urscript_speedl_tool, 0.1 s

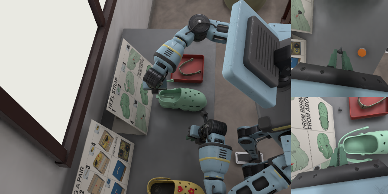R -102 1198 769, -3 94 34, 100 4 -1, 4. L 51 1274 525, -47 86 18, 86 50 -14, 15. Base. Camera 1341, -11 85 51, 99 13 0

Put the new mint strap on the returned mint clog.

speedl(in_tool([0.010, 0.002, 0.085, 0.17, -0.09, 0.24]), a=5) # right
rq_move(240) # right
speedl(in_tool([0.000, 0.000, 0.000, 0.00, 0.00, 0.00]), a=5) # left
rq_move(255) # left
set_base([0.000, 0.000, 0.00])
